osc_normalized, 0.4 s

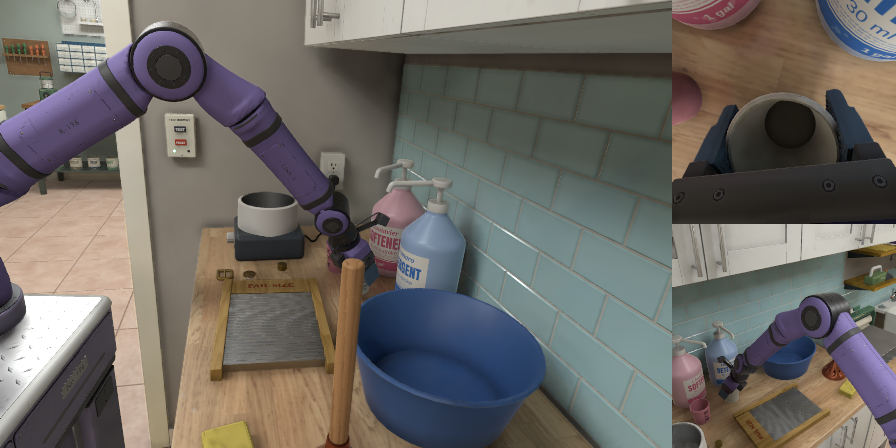R 441 -819 62, 29 -44 -85, -84 -55 -1, 68. Camera -472 -665 523, 93 -9 -35, -7 -100 7

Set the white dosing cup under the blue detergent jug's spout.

[-0.244, -0.195, -0.029, -0.008, -0.013, -0.250, -0.28]
